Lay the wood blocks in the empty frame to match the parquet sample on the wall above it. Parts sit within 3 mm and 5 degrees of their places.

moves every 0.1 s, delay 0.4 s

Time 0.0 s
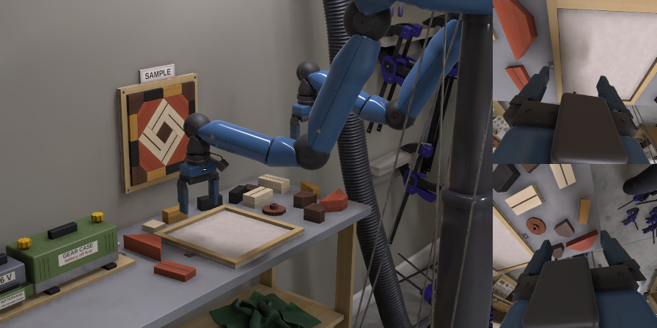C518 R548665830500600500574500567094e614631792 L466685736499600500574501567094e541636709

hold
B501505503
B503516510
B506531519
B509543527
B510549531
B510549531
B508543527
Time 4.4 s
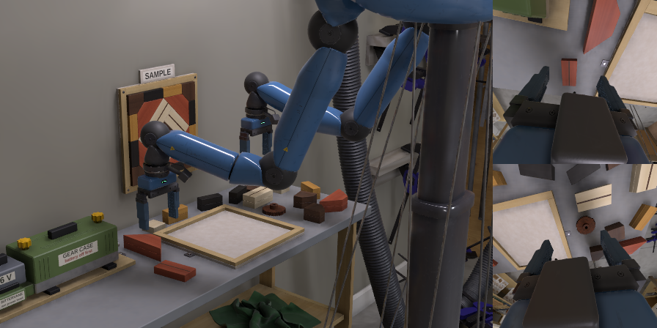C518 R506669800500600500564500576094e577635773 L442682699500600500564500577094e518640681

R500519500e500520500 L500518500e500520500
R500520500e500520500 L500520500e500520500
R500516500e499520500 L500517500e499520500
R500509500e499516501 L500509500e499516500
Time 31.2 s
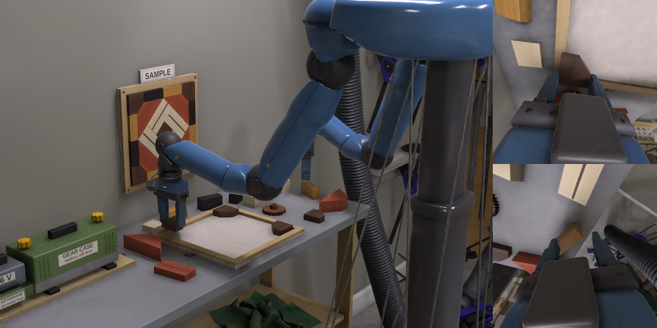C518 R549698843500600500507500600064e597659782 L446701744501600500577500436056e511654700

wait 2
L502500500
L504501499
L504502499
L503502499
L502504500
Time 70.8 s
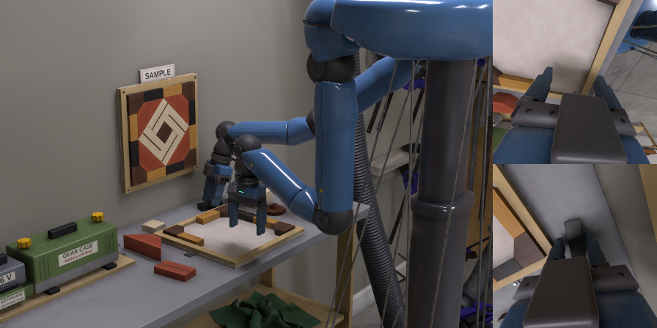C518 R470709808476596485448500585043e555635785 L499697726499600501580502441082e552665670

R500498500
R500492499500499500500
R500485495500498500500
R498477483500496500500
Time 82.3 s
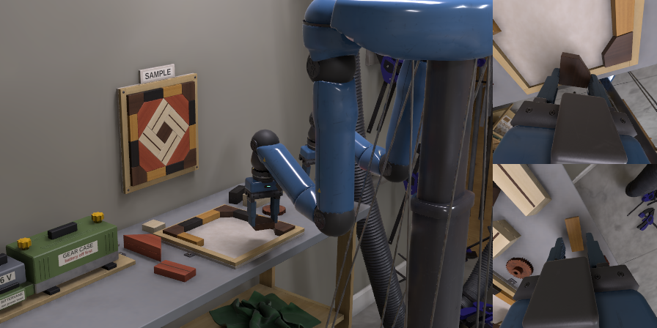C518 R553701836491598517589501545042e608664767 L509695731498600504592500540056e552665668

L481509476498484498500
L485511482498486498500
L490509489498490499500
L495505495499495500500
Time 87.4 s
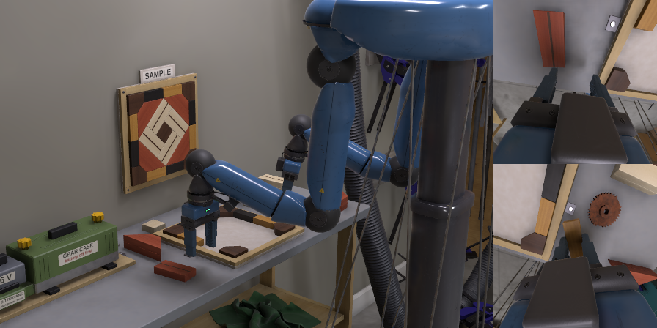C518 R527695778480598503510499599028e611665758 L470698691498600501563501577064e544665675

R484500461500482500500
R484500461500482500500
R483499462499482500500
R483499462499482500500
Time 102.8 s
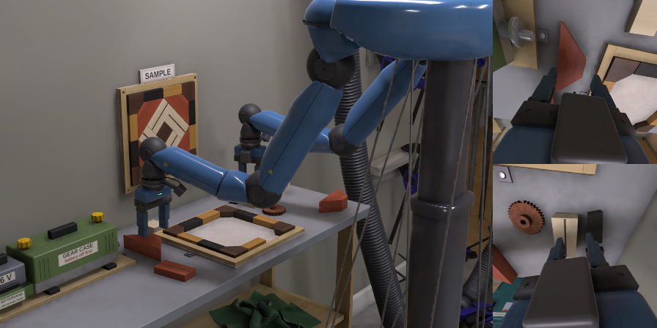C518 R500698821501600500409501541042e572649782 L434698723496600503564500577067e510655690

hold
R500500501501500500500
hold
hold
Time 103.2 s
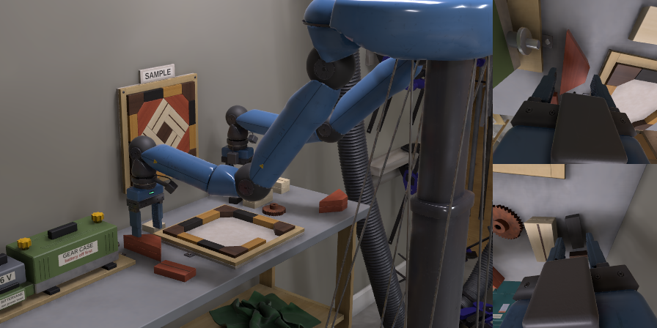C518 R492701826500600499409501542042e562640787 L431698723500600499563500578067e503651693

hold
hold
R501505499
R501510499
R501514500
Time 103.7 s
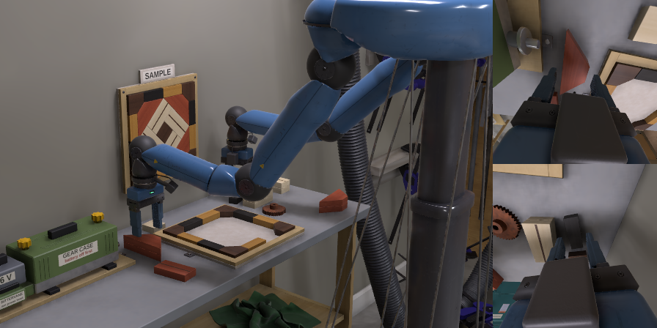C518 R492701826500600500409500542042e561639788 L431698723500600499563500578067e503651693

R500515500
R500512500
R500508500
hold
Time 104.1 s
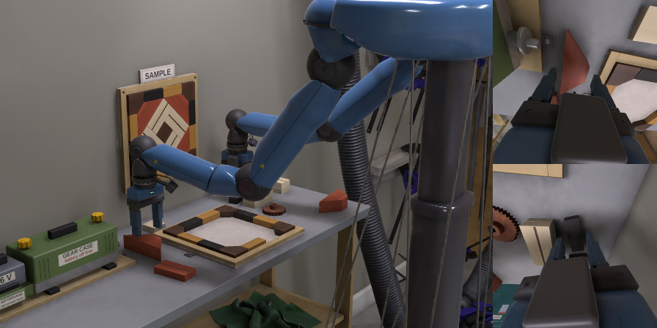C518 R492704826500600500409500542042e562639788 L431698723500600499563500578067e503651693

hold
hold
R500500500499500501460
R500500500499500501460
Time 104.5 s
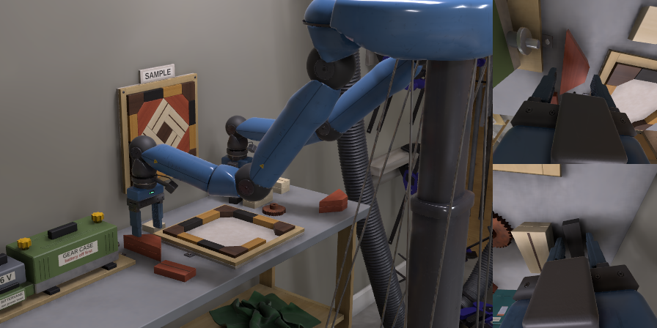C518 R492709826501600500409500542042e561639788 L431698723500600499563500578067e503652693

R500500500500500500460
R500499500501500500460
R500499500500500500500
hold
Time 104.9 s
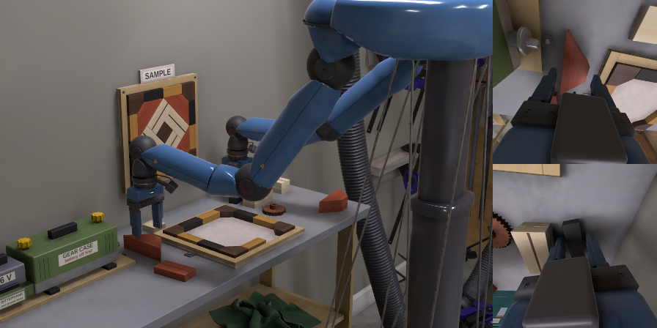C518 R492709826500600499409500542042e561639788 L431698723500600499563500578067e503651693

R500496499
R500489497
R501480489500501500500
R501473477500503500500
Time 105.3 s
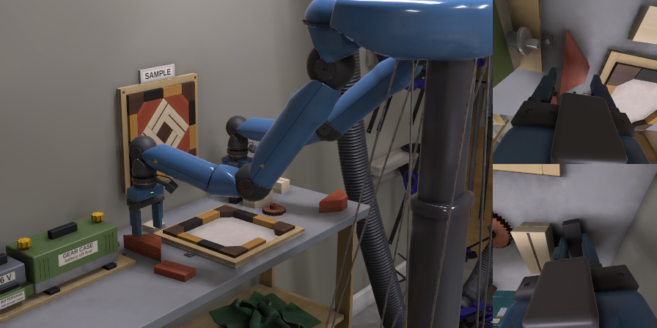C518 R492709826500600500409500542028e561639788 L431698723500600499563500578067e503652693

R502473464500503500500
R503478454500503499500
R506486450500504499500
R508494449500504500500
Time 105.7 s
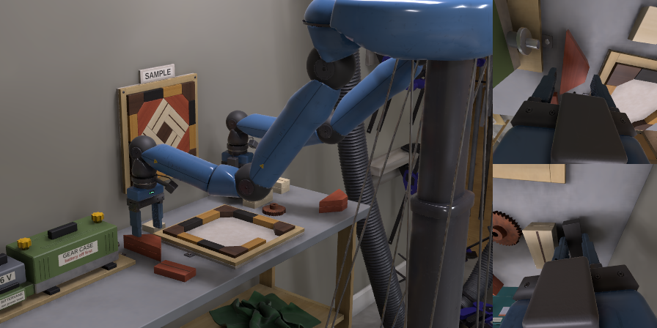C518 R492703823499600500410500543028e562641786 L431698723500600499563500578067e503651693

R510499449499504500500
R511500450499504499500
R513500451499504499500
R514500451500503500500
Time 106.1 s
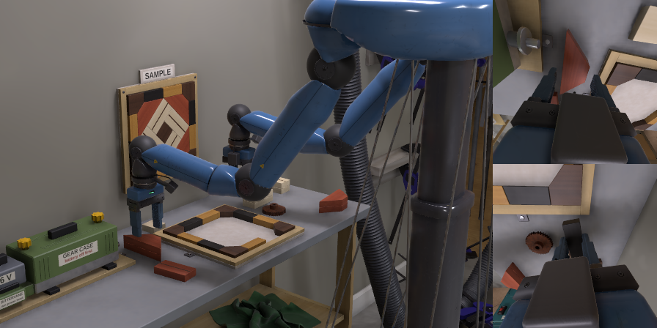C518 R493695806500600500412499548028e567648777 L431698723500600499563500578067e503651693

R515500451500503500500
R516500452499504500500
R517500452499504500500
R518500453499504500500
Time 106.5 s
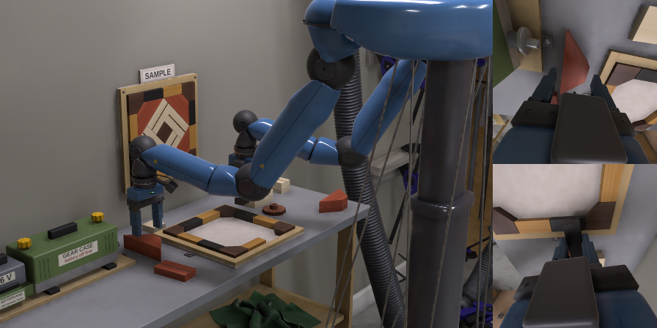C518 R499695781500600500415500553028e574654767 L431698723500600499563500578067e503651693

R518502454500504499500
R518504455500503499500
R517507460499503500500
R514510469499503500500
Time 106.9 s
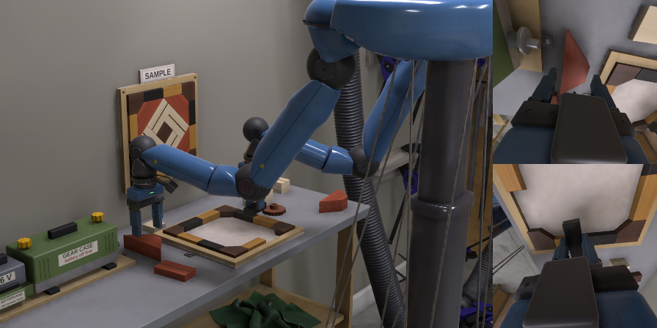C518 R505695763499600500418499557028e582658759 L431698723500600499563500578067e503651693

R509510479499503500500
R505507489
R502504496 L500500500
R500501499500500500500
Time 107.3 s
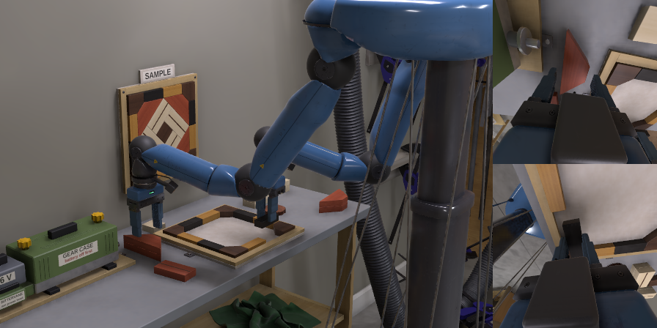C518 R514697742500600500422500562028e589661753 L431698723500600499563500578067e503651693

hold
hold
hold
hold
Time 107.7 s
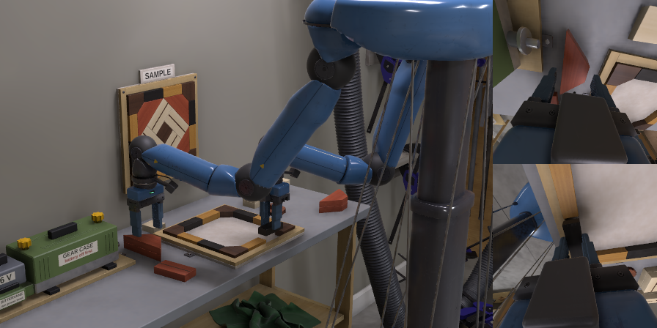C518 R516700737500600499423500564028e592662752 L431698723500600499563500578067e503652693

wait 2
R501502501 L501504500
R501504502 L502508499
R500506501 L502511499
R500507500 L501511500
R500510500 L501509500
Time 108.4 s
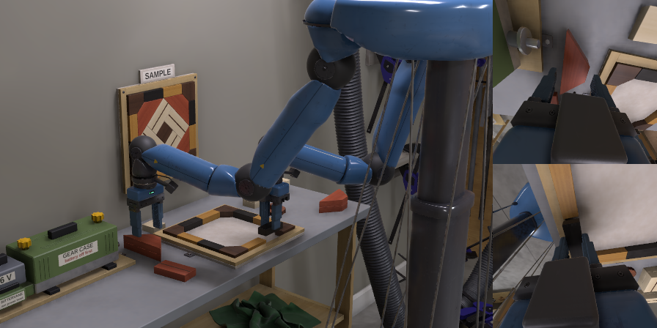C518 R516700737500600500423500564028e592662752 L431698723500600499563500578067e503652693

R500511500 L501506500
R501509500
R501506499
R502503499 L500500500
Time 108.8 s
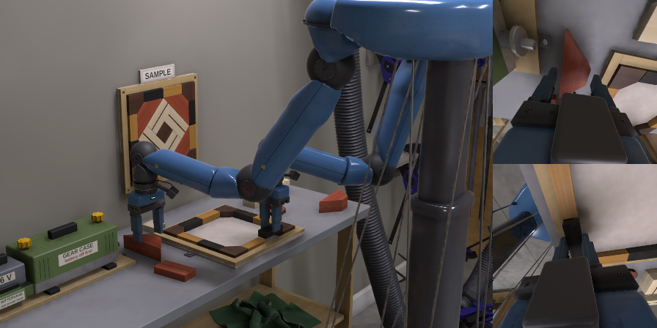C518 R516703738500600500423500564028e593662752 L431702723500600499563500578067e504652693

R501501499
hold
R501500500
hold
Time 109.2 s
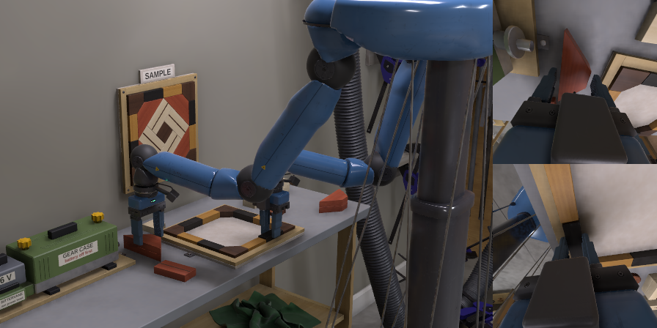C518 R516707738500600500423500564028e594662752 L432704723500600499563500578067e505652693

hold
hold
hold
L501499500
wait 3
R501500500500500500510 L501499500501500500460
R501500500500500500508 L501499500501500500460
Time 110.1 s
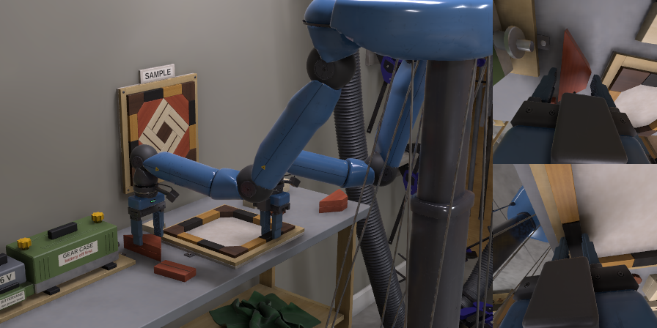C518 R516707737500600500423500564028e594662752 L432704723500600499563500578067e505652693

L500500499500500500460
hold
L500499500
L501499500500500500460
L500499500500500500490
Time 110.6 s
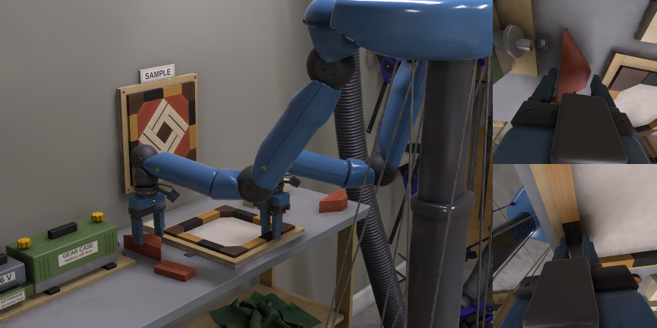C518 R516707737499600500423500564028e594662752 L432704723500600500563500578067e505653692

L500500500500500500490
R500496500 L501496501500500500490
R501489502 L502489502500499500500
R507483508 L508483508500495500500
R515479517501499499500 L518479517500491500500
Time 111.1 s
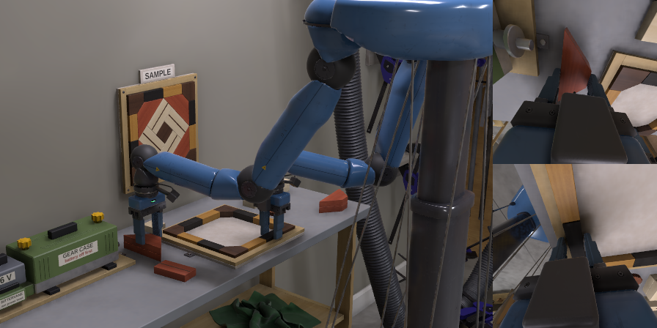C518 R517707737500600500423500564036e594662752 L432704723500600500563500578054e505652692

R523481527501498500531 L528482526500488500500
R528488534500498501500 L534490533500486500500
R531496538500498501500 L538497536500486499500
R531499538500498501500 L538499537500486499500
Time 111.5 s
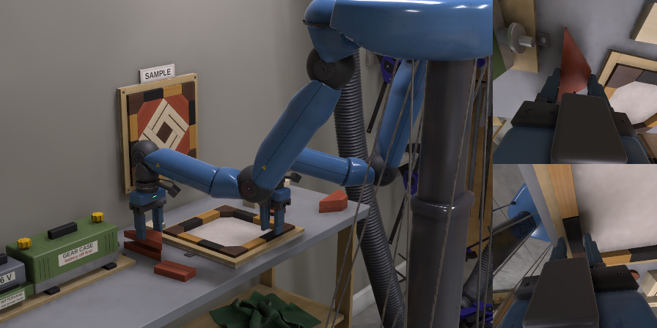C518 R518703739500600500423500564036e595662753 L433700724500600500560500580054e505653693

R530500538 L539500537500486500500
R530500538501498500500 L538499537500486500500
R531500538 L538499536500486499500
R531500538501498500500 L538500536500486499500
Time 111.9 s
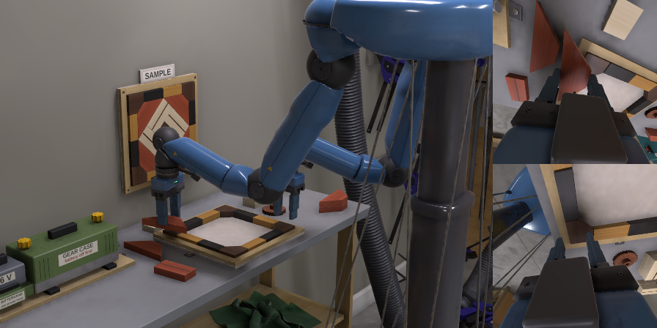C518 R529697753499600500421499561050e605664756 L447695738500600500543500590054e512655697

R531500538501498499500 L537501536500486500500
R531500538501498499500 L536502535500485500500
R531500539501498499500 L532505531500486500500
R530500539501498499500 L526508525500488500500
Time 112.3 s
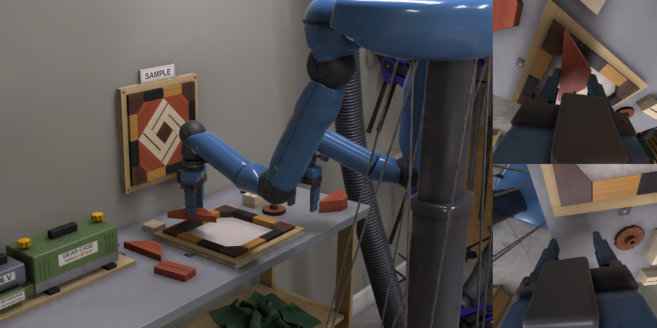C518 R541697768498600500420498559067e618665757 L462695752500600500526500597054e519656701

R530500538501498499500 L517509516501490500500
R529500537502498499500 L509506509501494500500
R526500533502498500500 L504503503500497499500
R520500526501498500500
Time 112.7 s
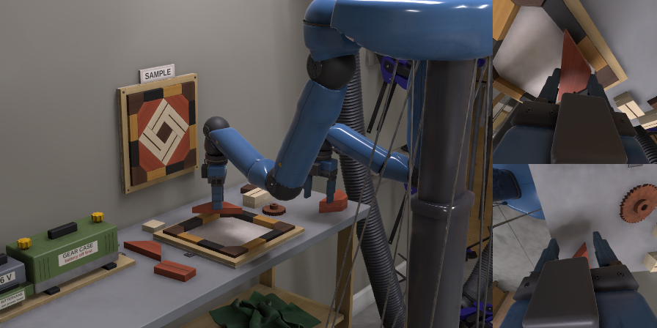C518 R556697787498600500418498557067e624665753 L480696770500600500502500600054e524656707

R514500518
R507500511
R503500505
hold
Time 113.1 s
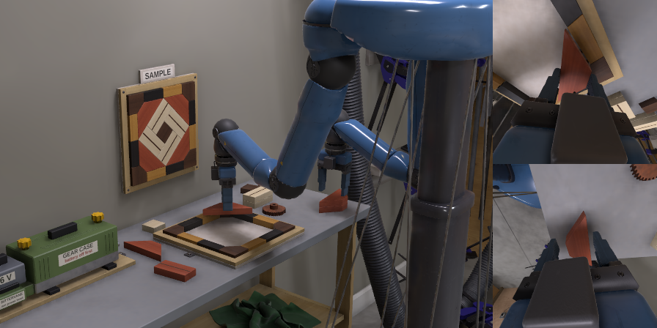C518 R568697802498600501416498554067e624665750 L485699775500600500491500600054e526656709

L500500500
hold
hold
hold
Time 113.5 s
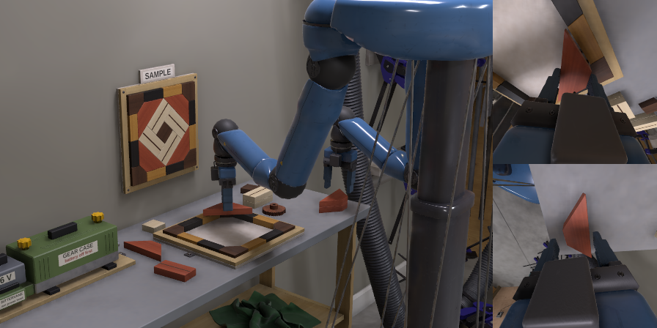C518 R572697808498600501415498553067e623665750 L485699775501600500491500600054e526656709

R499502501 L500502499
R499505501500499499500 L499505498
R499507502499499499500 L499507498501500501500
R499509502499500499500 L500508498503499501500
R499510502 L501509499505500500500
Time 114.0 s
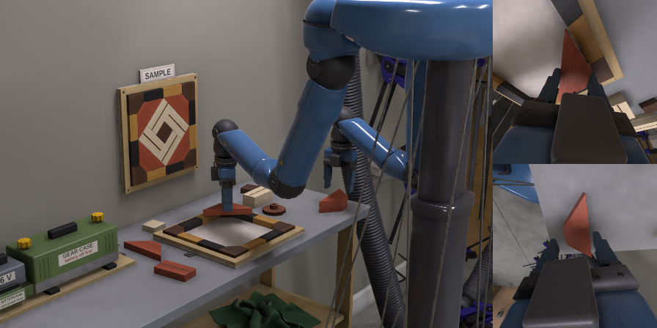C518 R572697808499600501415498553067e623665750 L485699775501600500491500600054e526656709

R499510501 L500509499506500500500
R500508500 L500508499505500501500
R500505499 L500506499503500500500
L500503500502500500500
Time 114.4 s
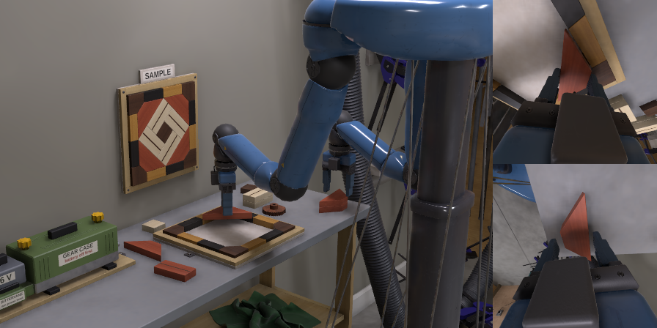C518 R572701809500600500415500553067e622665751 L484703774500600503491497600054e527657707

hold
hold
R500500500500500500460 L501500500500500500510
R500500500500500500460 L501500500500500500505
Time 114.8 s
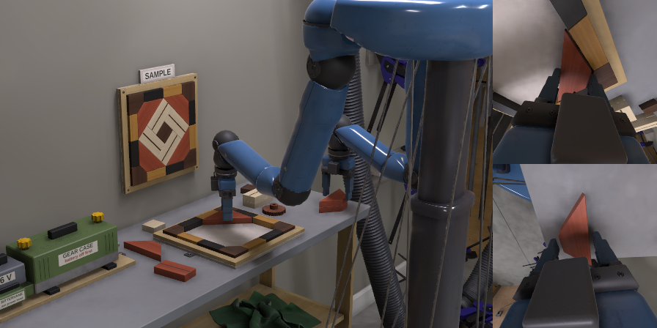C518 R572704809500600501415500553067e623665751 L484706774500600509491491599054e528658703

R500500500500500500460
R500499500500500500460
R500499500500500500490
R500500500500500500490
R500499500500500500490 L500499500
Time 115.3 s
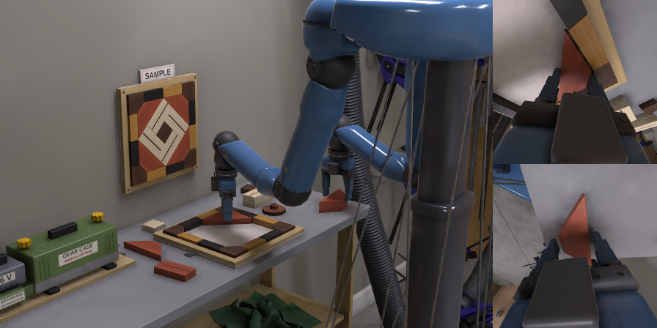C518 R571704809500600501415500553064e623665750 L484706774499599510491490599054e529659703

R499493499500499500500 L499499504
R496486497500498500500 L499499507
R487481489501495502500 L500500506
R478480480502492503500
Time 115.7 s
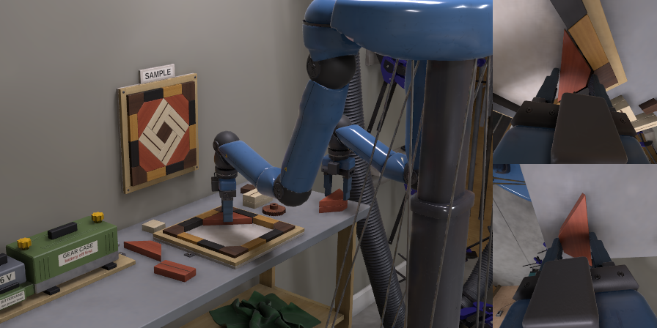C518 R571704809500600500415500553054e623665751 L485706774499600510491490599059e529659703

R470486471502490503500 L500498500
R465494466501490502500 L499496498500500500500
R463499465500489501500 L498491496498501500500
R462500465499489501500 L496487495497503500500
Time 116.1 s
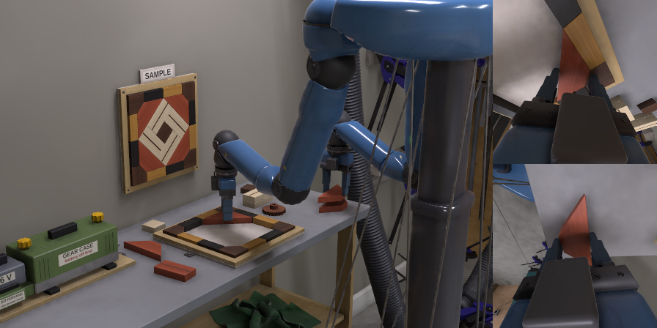C518 R569699807499600501413499550054e622665752 L484706776499600510491490599059e528658704

R462500465499490501500 L487485487496507500500
R462500464499490501500 L478484477495511500509
R462500463499489500500 L469490469495514500500
R462500463499489499500 L464497464497514500500
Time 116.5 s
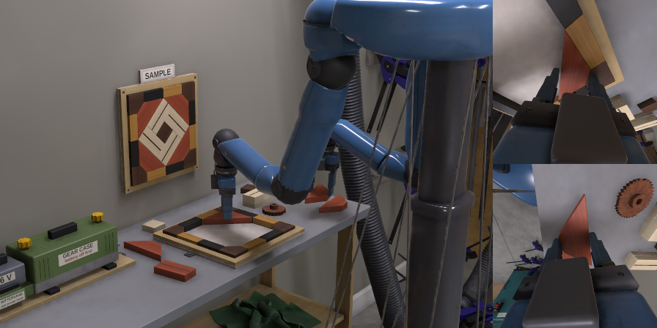C518 R557695795496600504407495537054e622665754 L484705775499600509491491599059e528658704

R462500464499490499500 L462500462499514500500
R463500465499490499500 L462500463499514500500
R465502466499489498500 L462499464500514501500
R467504468499489497500 L462499464500515501500
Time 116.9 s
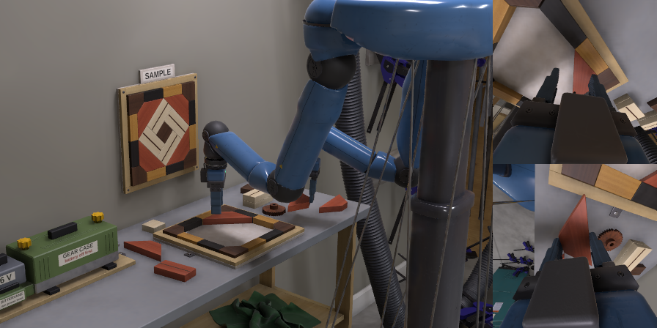C518 R538695777496600502402495520054e613665758 L475698766500600502507498600059e524657704

R472507473499491498500 L462500463500515500500
R479509479500492499500 L462500463500514500500
R487508487500494500500 L463500464500514501500
R494505495 L465500467500514501500
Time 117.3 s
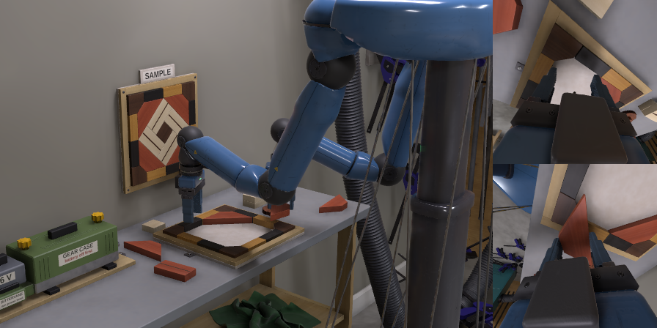C518 R522696761498600501400498504054e599663758 L458698749500600501528499596068e518657699

R498502499499499501500 L472503473499513500500
L479506480499512501500
L487506488500508501500
L494504494500504500500
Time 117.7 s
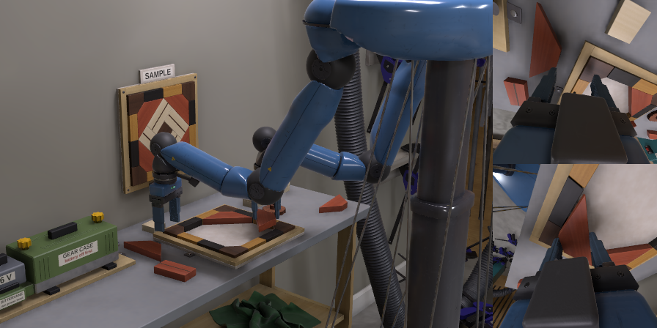C518 R513699752501600501400501492054e590661755 L441699733500600501548499588068e510655695

hold
hold
hold
R500500499 L500505499
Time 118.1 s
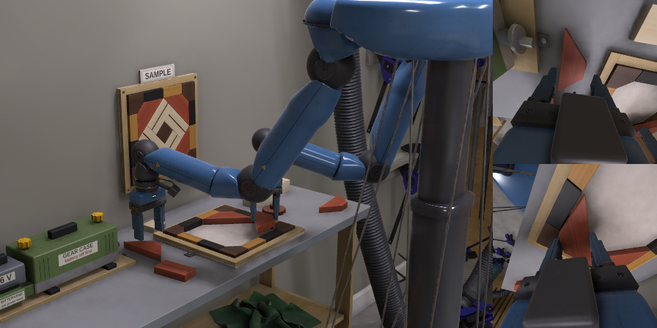C518 R512700752500600500400500491054e589661756 L432701724500600501562500578068e504652693

R499501499 L500511498500501500500
R498501499 L500515498
R498501499 L500515499
R499503499500499499500 L500512499
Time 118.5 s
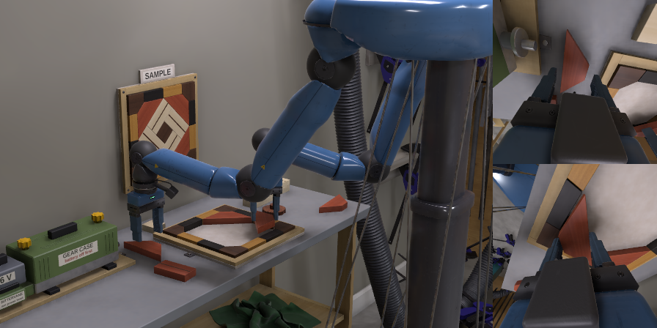C518 R512700752500600500400500491054e589661756 L431701723500600500563500577068e504652693

R500506500501499497500 L500508500
R499509500501500496500
R499510500500500495500
R499508500500500495500
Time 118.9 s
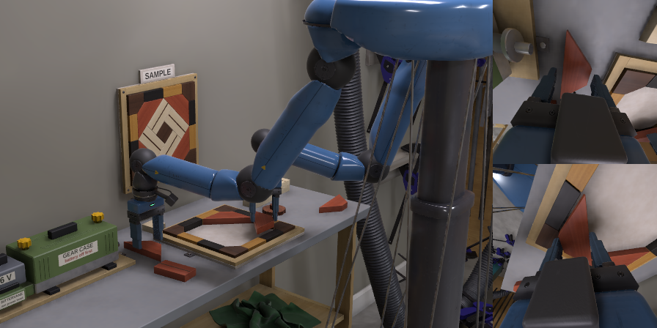C518 R511701751500600500400500491054e589661755 L431707723500600500564500577068e504652692

R500505500501500496500
hold
R500500500
R500500500500500500510 L501500500500500500460
